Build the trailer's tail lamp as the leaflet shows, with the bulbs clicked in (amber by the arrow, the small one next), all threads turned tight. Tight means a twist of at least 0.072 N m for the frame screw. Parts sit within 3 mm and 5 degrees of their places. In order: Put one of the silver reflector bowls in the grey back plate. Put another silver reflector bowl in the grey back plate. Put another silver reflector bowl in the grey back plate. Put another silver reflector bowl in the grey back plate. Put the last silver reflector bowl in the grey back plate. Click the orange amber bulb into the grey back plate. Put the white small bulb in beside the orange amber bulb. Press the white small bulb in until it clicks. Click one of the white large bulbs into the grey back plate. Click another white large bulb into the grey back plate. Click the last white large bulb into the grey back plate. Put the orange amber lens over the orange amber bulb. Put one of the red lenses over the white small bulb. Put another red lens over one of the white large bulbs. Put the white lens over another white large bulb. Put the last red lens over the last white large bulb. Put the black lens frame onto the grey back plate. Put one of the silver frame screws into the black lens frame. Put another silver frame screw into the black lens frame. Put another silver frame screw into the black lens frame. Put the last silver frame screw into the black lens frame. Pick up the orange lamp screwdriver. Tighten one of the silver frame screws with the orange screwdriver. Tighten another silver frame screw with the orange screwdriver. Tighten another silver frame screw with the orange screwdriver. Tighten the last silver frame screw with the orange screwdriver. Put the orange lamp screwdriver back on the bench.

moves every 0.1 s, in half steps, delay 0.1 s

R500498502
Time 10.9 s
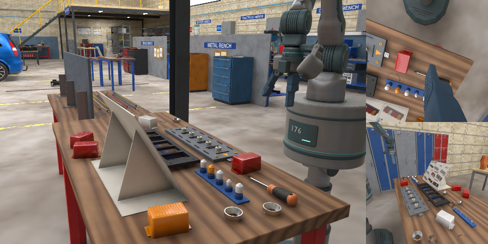C515 R583556493500600500551500414090e627426545

B504498500
B514493500
B528487500
B541480500
B551476500
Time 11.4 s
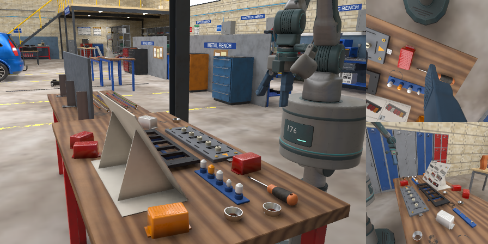C515 R575556492500600500551500414090e621427545

R498498502 B556474500
B555474500
B551476500
B542480500
B530486500
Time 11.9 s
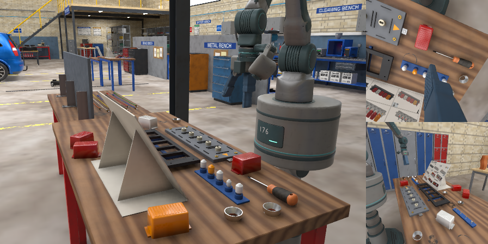C515 R543556489501600500551500414090e588426542

B515492500
hold
hold
hold
hold
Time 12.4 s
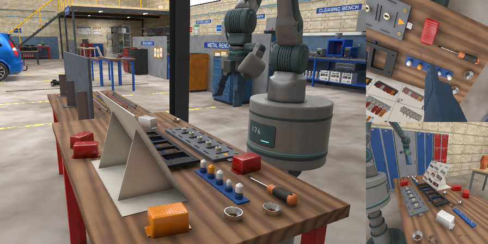C515 R540556489500600500551500414090e584426542

hold
hold
hold
R500480490500500500469
R499466472
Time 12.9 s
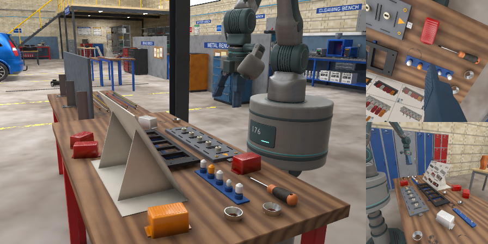C515 R539556489501600501551500414090e584426542

R496462438
R495470409
R492480385
R491490378
R492496375498500500500
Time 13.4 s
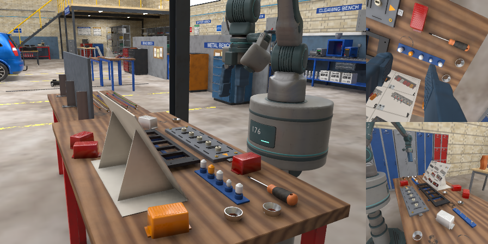C515 R537549465501600501551501414059e581432530

R492498375
R493500377
R491508380
R491524381496500501500
R493542389
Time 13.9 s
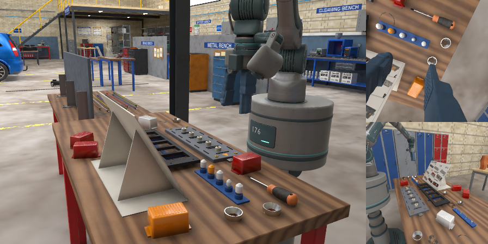C515 R535550436501600501551501414059e577443513

R494560414
R495572440
R496572470
R500560488
R500534500
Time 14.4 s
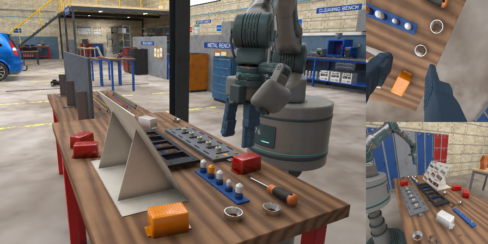C515 R534566419500600501551501414059e572460496

R501512504
hold
hold
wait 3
R501494506
hold
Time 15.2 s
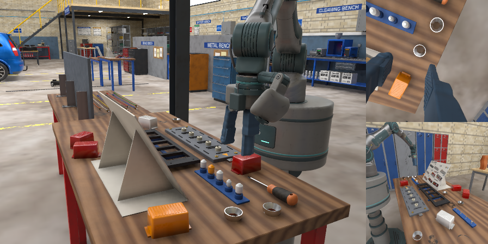C515 R534569419500600500551500414059e572462495

hold
hold
hold
R501504504e497512496
R501514504e497524496
R501530504e497540496
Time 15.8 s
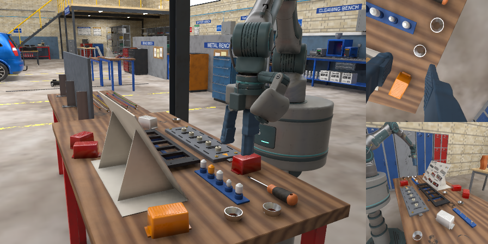C515 R534570419500600500551500414059e572462496

R500542502e497550496
R500554502e497556493
R500548502e497552494
R501542504e497550496
R501538504e500548498
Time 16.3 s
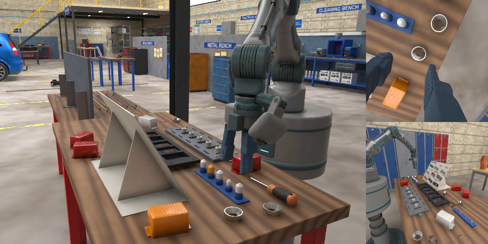C515 R534582419500600500551500414059e571473495

R501540504e497550496
R500540502e497550496
R500540502e499550496
R503540504e499550496
R503542504e499550496
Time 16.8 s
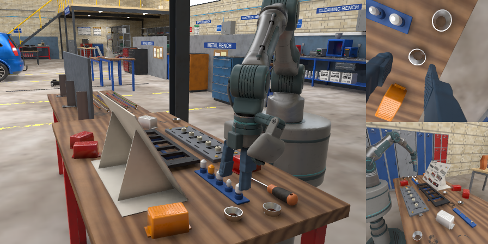C515 R534594419500600500551500414059e571486495

R501540504e497550496
R500538502e497550496
R500530502e500546500
R500518502e500534500
R501504504
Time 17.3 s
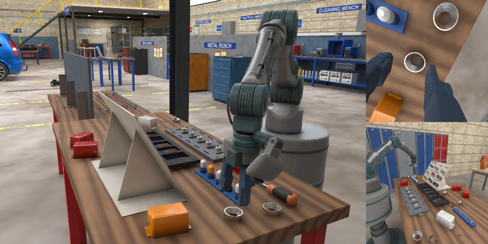C515 R534603419500600500551500414059e571494495

hold
hold
hold
hold
R498514502
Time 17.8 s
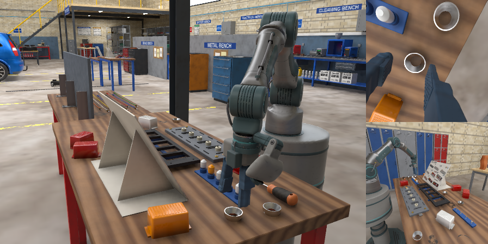C515 R534603419500600500551500414059e572496496

R496532501
R496544501
R498542502
R501532506
R500520508
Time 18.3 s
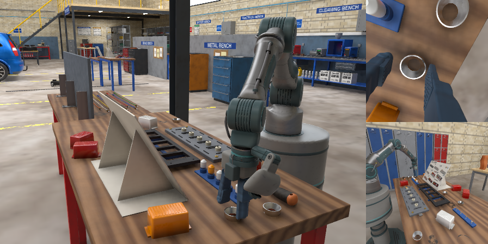C515 R533613419500600500551500414059e570500493

R499508506
hold
hold
hold
R500496502500500502479
hold
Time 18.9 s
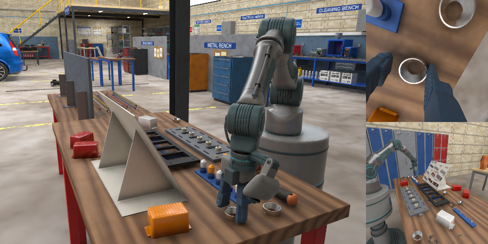C515 R533614419500600500551500414059e570501493

hold
hold
R501498504
hold
hold
